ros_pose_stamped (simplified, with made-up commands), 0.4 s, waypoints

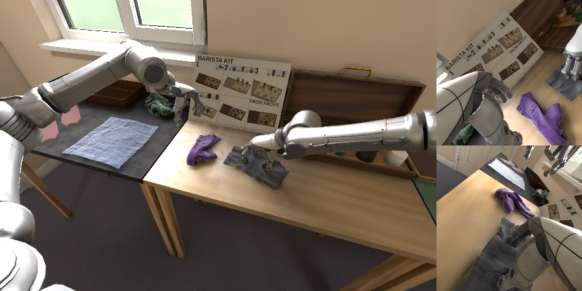R 647 38 17, 0 1 -100, 29 96 1, 70, tips 12 10 135, 25 96 136, 7 96 135, -11 44 68. L 654 292 165, 0 0 -100, -95 30 0, 69, tips 12 -8 134, 25 -94 136, 7 -93 136, -11 -43 72. Base. Head 17 41. Camera 136 26 547, 71 22 -66, 29 -96 0
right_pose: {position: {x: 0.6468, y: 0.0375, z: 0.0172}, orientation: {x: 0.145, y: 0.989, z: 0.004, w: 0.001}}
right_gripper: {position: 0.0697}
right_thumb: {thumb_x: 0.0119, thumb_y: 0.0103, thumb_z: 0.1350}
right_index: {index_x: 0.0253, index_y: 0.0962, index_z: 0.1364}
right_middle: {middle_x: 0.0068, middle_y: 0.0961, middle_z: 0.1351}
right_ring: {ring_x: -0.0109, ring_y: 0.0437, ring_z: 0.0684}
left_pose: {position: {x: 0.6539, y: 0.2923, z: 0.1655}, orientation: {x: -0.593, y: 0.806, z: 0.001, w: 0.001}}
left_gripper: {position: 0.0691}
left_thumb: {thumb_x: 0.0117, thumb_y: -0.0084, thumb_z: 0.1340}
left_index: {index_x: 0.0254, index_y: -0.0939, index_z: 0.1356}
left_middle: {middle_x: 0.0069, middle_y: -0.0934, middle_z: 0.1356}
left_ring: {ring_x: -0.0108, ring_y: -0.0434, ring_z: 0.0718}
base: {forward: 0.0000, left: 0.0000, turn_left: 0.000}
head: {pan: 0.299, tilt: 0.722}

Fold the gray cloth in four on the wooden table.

right_pose: {position: {x: 0.6468, y: 0.0380, z: 0.0146}, orientation: {x: 0.145, y: 0.989, z: 0.006, w: 0.000}}
right_gripper: {position: 0.0649}
right_thumb: {thumb_x: 0.0114, thumb_y: 0.0120, thumb_z: 0.1344}
right_index: {index_x: 0.0253, index_y: 0.0941, index_z: 0.1356}
right_middle: {middle_x: 0.0067, middle_y: 0.0942, middle_z: 0.1351}
right_ring: {ring_x: -0.0109, ring_y: 0.0443, ring_z: 0.0640}
left_pose: {position: {x: 0.6545, y: 0.2925, z: 0.1649}, orientation: {x: -0.593, y: 0.806, z: 0.001, w: 0.001}}
left_gripper: {position: 0.0694}
left_thumb: {thumb_x: 0.0115, thumb_y: -0.0087, thumb_z: 0.1339}
left_index: {index_x: 0.0255, index_y: -0.0943, index_z: 0.1356}
left_middle: {middle_x: 0.0069, middle_y: -0.0936, middle_z: 0.1356}
left_ring: {ring_x: -0.0108, ring_y: -0.0434, ring_z: 0.0712}
base: {forward: 0.0001, left: -0.0002, turn_left: 0.000}
